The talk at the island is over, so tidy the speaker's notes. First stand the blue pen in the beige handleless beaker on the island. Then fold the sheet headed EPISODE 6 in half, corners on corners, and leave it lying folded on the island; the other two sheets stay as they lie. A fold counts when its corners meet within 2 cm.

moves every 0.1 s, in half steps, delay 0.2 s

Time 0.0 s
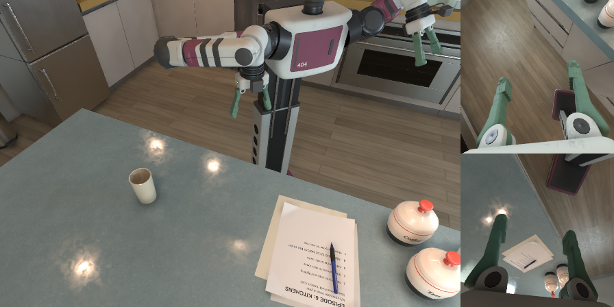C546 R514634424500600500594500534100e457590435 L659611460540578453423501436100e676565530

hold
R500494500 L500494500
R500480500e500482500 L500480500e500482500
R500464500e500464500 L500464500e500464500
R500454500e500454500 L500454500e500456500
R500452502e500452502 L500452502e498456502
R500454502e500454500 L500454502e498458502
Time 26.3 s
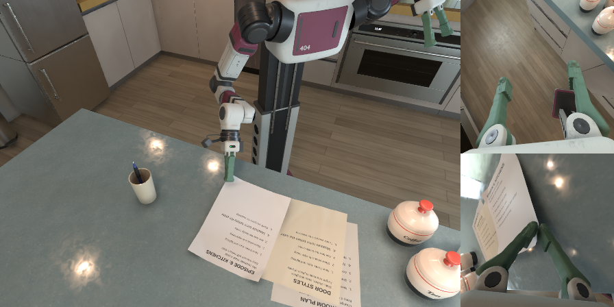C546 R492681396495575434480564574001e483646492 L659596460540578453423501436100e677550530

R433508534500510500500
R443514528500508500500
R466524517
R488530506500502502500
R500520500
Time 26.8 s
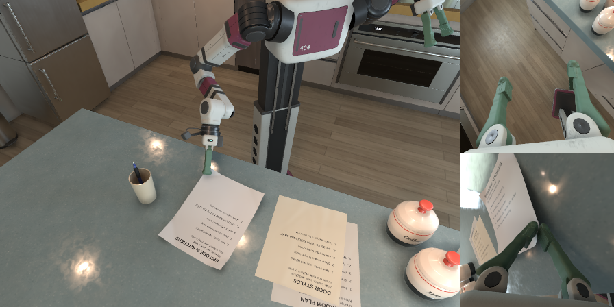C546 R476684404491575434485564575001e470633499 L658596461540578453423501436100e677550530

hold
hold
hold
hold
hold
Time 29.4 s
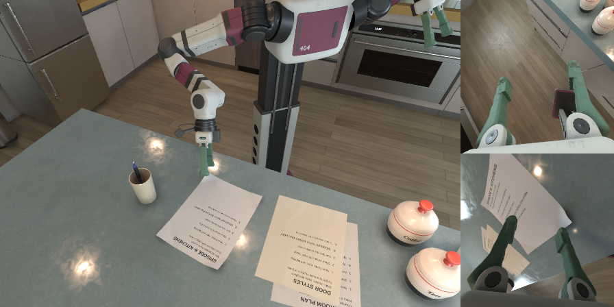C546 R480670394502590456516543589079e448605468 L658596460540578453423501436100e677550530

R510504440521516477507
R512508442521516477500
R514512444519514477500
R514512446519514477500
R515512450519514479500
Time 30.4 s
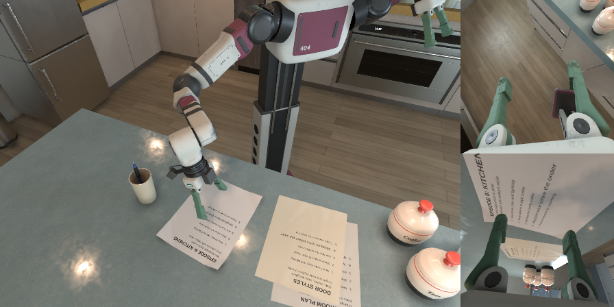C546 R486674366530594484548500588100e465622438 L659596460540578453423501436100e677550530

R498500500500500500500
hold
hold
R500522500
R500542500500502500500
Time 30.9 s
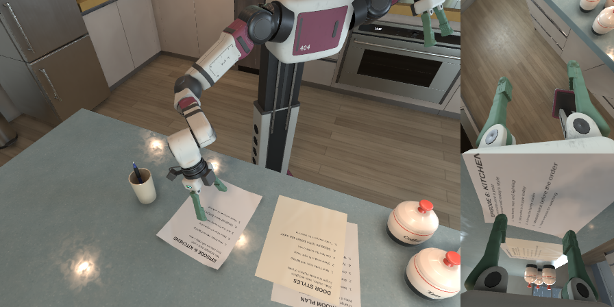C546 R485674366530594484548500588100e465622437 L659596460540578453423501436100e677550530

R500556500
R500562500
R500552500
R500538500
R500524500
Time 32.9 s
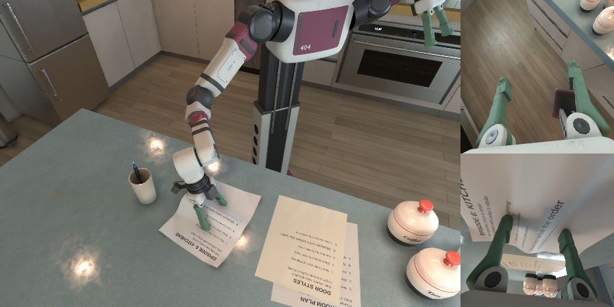C546 R486689366530594483549500587078e473631437 L659596461540578453423501436100e677550530

R496510500500500500491
hold
R496508500
hold
hold
hold
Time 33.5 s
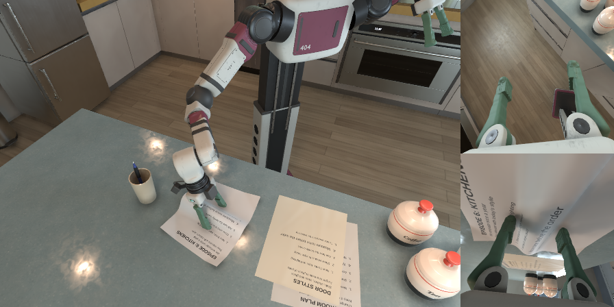C546 R486689366530594483549500587068e473631437 L659596461540578453423501436100e677550530

R498510500500500500490
R496508500500500500490
hold
hold
R496508500500500500491
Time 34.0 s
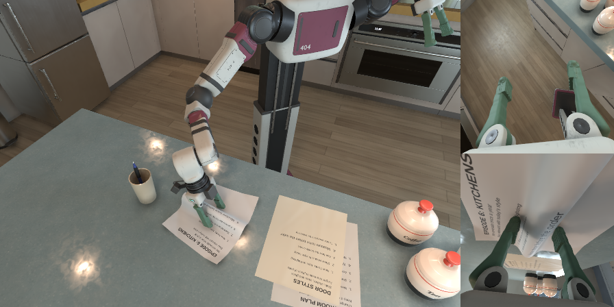C546 R486689366530594483549500587058e473631437 L659596461540578453423501436100e677550530

hold
hold
hold
hold
hold
R498508500500502500490
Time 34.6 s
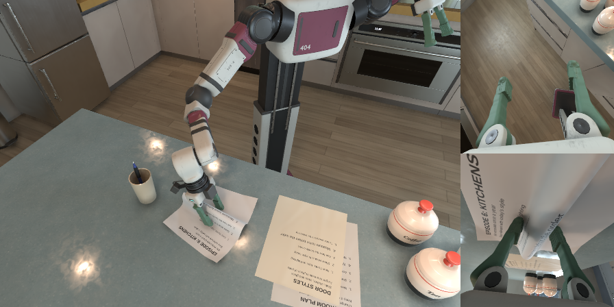C546 R485689366530594483549500587049e473630437 L659596461540578453423501436100e677550530

R498508500500502500490
hold
hold
R498506500500500502490
R498506500500500502490
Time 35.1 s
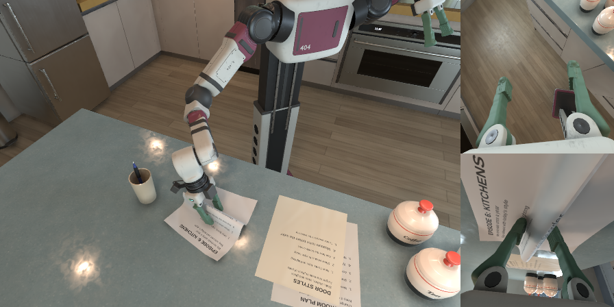C546 R485689366530594483550500587039e473630437 L659596461540578453423501436100e677550530

R498506500500500500490
hold
hold
R498506498
R498506498500500500490
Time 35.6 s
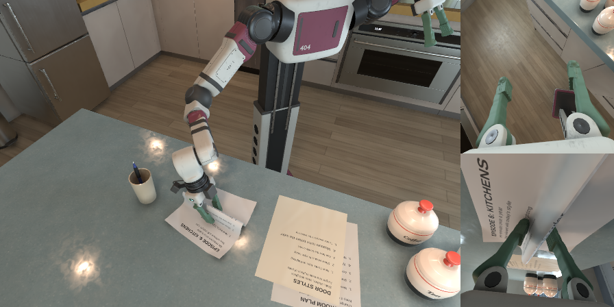C546 R485689366530594483549500587029e472631438 L659596461540578453423501436100e677550530

R498504498500500500490
R498502500500500500490
R498496500500500500490
R500492500500500500492
R500490500500500500495
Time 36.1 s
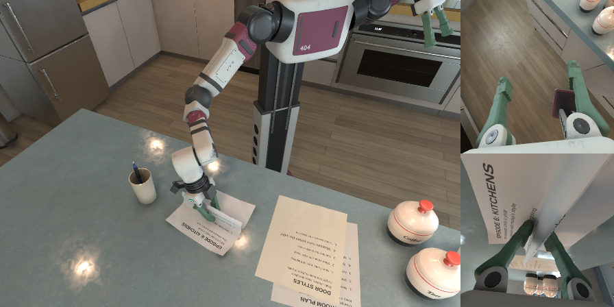C546 R485689366530594483549500587010e472630438 L659596460540578453423501436100e677550530

R500490500
R500490500
R500492500
R500494500
hold
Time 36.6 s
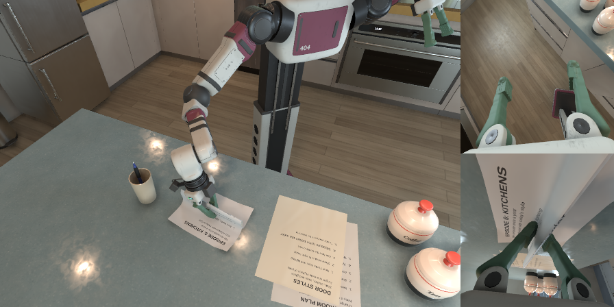C546 R485687366530594483549500587002e471629438 L659596460540578453423501436100e677550530

hold
R500498500
R502482500
R502466500
R500456502
R498452502
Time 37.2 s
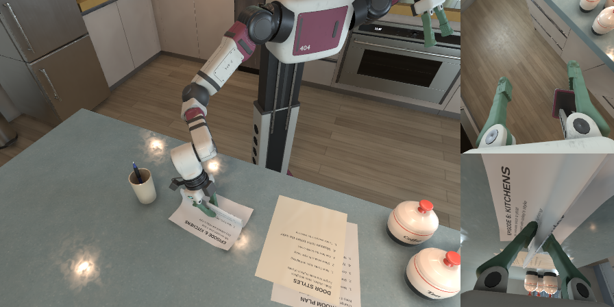C546 R485684366530594483549500587002e469627438 L659596460540578453423501436100e677550530

R500450500
R500452500
R500456500
R500464500
R500480500
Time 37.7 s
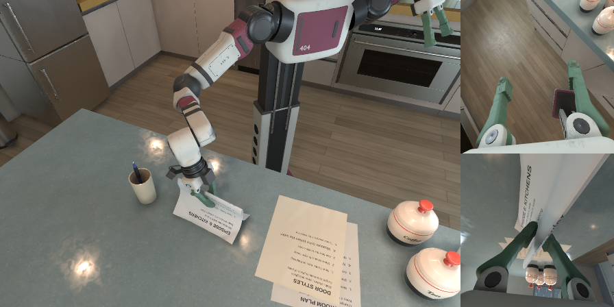C546 R485671366530594483550500587002e463618438 L659596460540578453423501436100e677550530

hold
hold
hold
hold
hold
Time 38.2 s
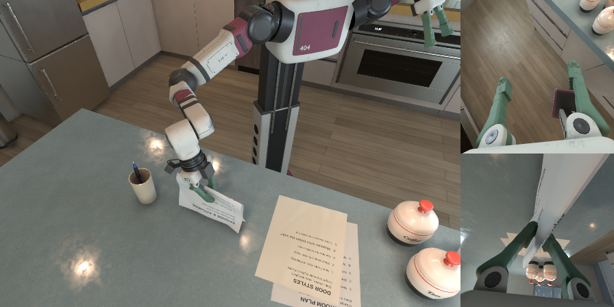C546 R485667366530594483549500587002e462616438 L659596460540578453423501436100e677550530

hold
hold
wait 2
R504502506492500504500
R506502512484500510500
R511502520476500515500
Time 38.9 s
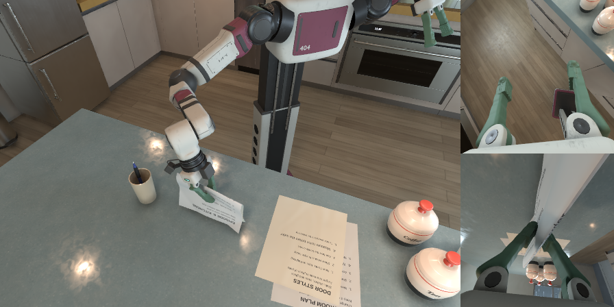C546 R485667366529594482549501587002e461616439 L659596460540578453423501436100e677550530

R515504526472500515500
R517506528470500515500
R517508528470500517500
R515510524468498517500
R515512522468498517500
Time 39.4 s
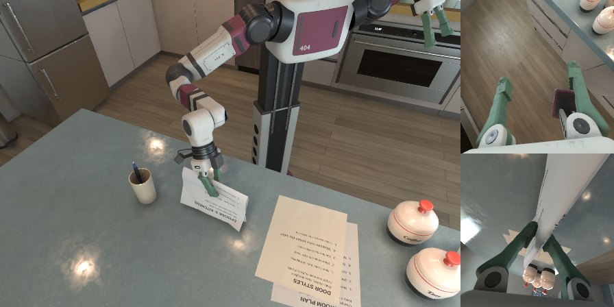C546 R488668373516590460547528583002e458621454 L659596461540578453423501436100e677550530

R513514522468500517500
R513516522468502517500
R513518522468500517500
R511518522469500519500
R511520522471502519500
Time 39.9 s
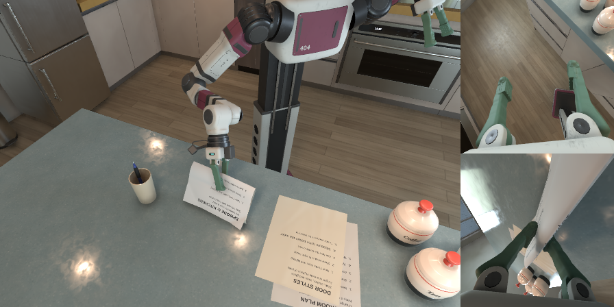C546 R492672379503576435540558570002e472642474 L659596460540578453423501436100e677550530

R513524522470502517500
R515536526474500515500
R515548530480500513500
R515548526
R513540518
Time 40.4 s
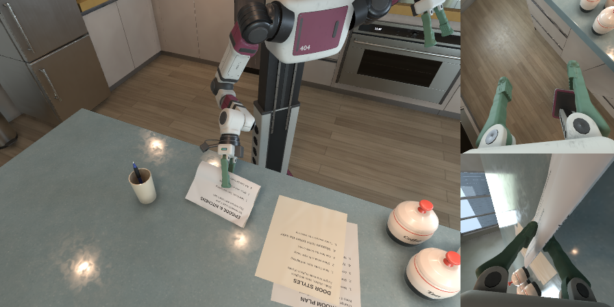C546 R496680386492556418530580552002e496652492 L659596460540578453423501436100e677550530

R506524510500498500500
hold
R498502500
hold
hold
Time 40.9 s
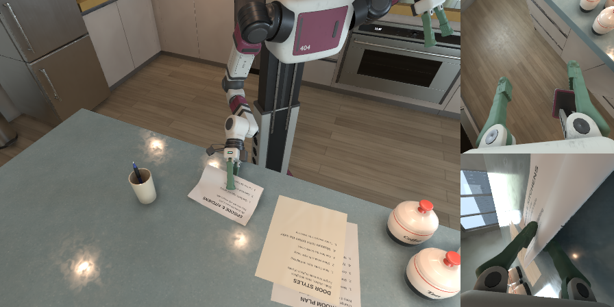C546 R498687389492554416528582550002e500652495 L659596460540578453423501436100e677550530

hold
R498494500506502496523
R498488500514502492537
R502486504518500489500
R504488508518500489540
